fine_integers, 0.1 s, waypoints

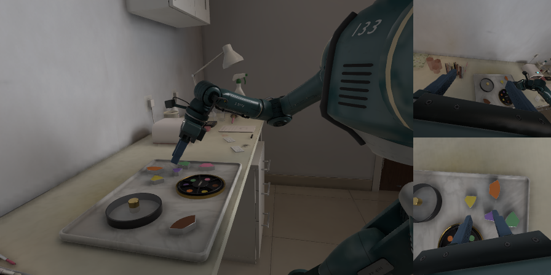R 534 -168 77, 48 15 -87, 31 -95 1, 45. L 381 234 423, 83 -29 -47, -29 -95 8, 110. Base. Camera 242 510 332, 26 -93 -27, -96 -26 -6
53356,-16815,7683,-29240,-4714,-7875,4541,38149,23400,42259,25075,-3133,14775,11000,0,0,0

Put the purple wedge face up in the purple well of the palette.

53366,-16825,6914,-29207,-4755,-7938,4541,38130,23387,42269,25068,-3135,14776,11000,34,8,7
